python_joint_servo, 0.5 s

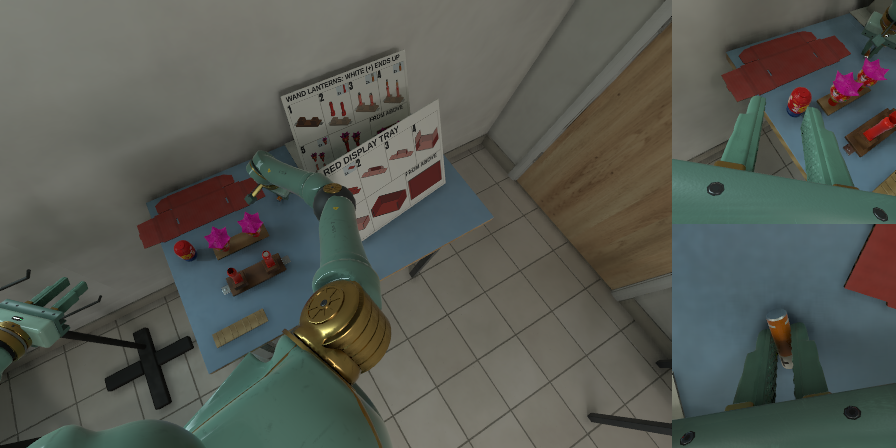R joints 48 45 -63 49 -143 77 -114, 480 -505 14, 2 -19 -98, 99 15 -1, 13. L joints 63 37 -67 102 -119 47 -20, 529 20 300, 38 -75 -54, -89 -45 0, 30. Torso joints 429. Base. Camera 23 -175 997, 24 -33 -91, -78 -63 3
right.servo_j([0.841, 0.785, -1.096, 0.863, -2.494, 1.336, -1.986])
right.gripper.move(0.013)
left.servo_j([1.100, 0.641, -1.174, 1.772, -2.071, 0.822, -0.344])
left.gripper.move(0.030)
torso.move(0.429)
base.move(0.000, 0.000, 0.000)

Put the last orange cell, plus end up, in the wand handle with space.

right.servo_j([0.873, 0.872, -1.120, 1.021, -2.507, 1.430, -1.956])
right.gripper.move(0.000)
left.servo_j([1.100, 0.642, -1.173, 1.773, -2.072, 0.822, -0.343])
